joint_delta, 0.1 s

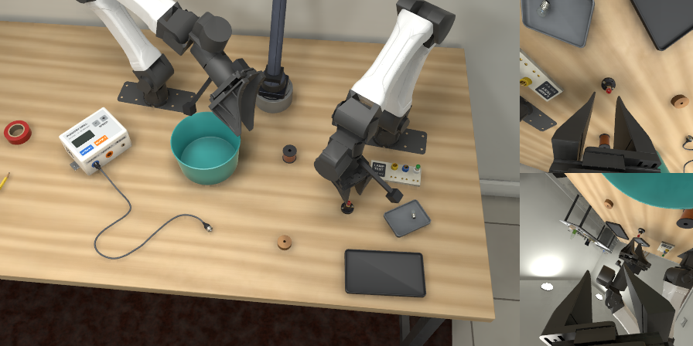R joints 69 -32 139 6 104 -36, 243 -16 193, 56 74 -38, -74 24 -62, 56. L joints 25 -12 129 63 88 -109, 279 240 61, -1 -3 -100, 73 -69 1, 36. Camera 926 191 1188, -50 -13 -86, -22 98 -1

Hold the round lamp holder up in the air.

L502506508486500501497
